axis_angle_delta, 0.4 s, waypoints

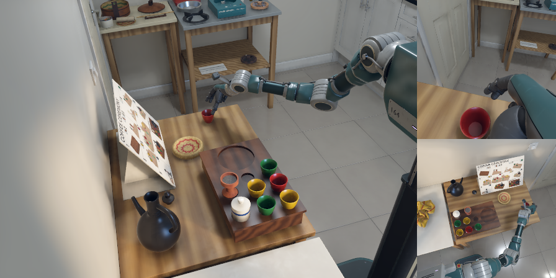R 430 -698 934, 51 -5 -86, -12 -99 -1, 86, tips 15 -3 125, 24 98 126, 6 97 126, -10 40 66, -21 40 59. Base. Camera 775 615 1836, -19 -76 -63, -96 28 -6

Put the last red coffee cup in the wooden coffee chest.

position: 0.1 -0.3 -0.7; rotation: -0.10 -0.18 -0.98 0.6; gripper: 8.6; thumb: 0.0 0.0 0.0; index: 0.0 0.0 0.0; middle: 0.0 0.0 0.0; ring: 0.0 0.0 0.0; little: 0.0 0.0 0.0
base: 0.0 0.0 0.0
